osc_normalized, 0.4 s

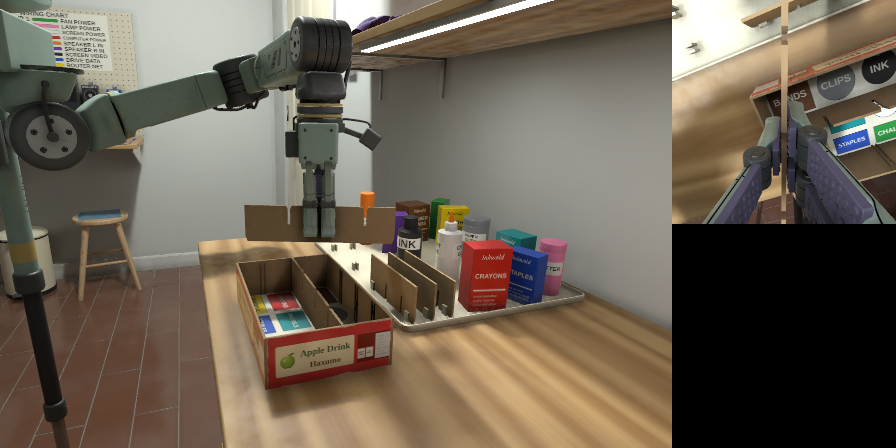R 638 -241 916, 0 0 -100, -28 -96 0, 2. Base. Camera 495 -831 1082, 26 93 -26, 96 -27 2

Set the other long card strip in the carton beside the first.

[-0.164, -0.194, 0.008, -0.003, 0.006, -0.664, 1.00, 0.000, 0.000, 0.000]
